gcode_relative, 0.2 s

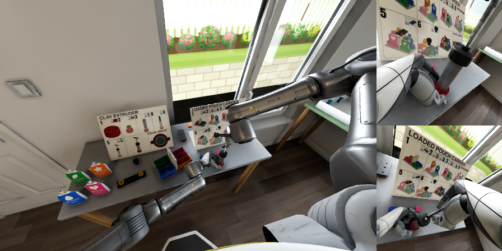R 497 -314 214, 0 -1 -100, 89 -46 1, 9, tips 16 33 133, 17 69 134, 7 47 79, -11 43 70. L 501 -312 17, -21 -80 -57, -97 25 0, 26, tips 13 -19 134, 16 -75 135, 7 -48 68, -11 -47 60. Camera 135 -22 744, 71 -16 -69, -22 -98 0

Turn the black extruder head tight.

T1 G91 G1 X0.2 Y0.0 Z-6.2 A0.2 B0.1 C-0.8 S16.5
T2 G91 G1 X0.0 Y-0.1 Z0.0 A0.0 B0.0 C0.0 S11.3
T2 M100 (thumb) 0.0 -1.0 0.0
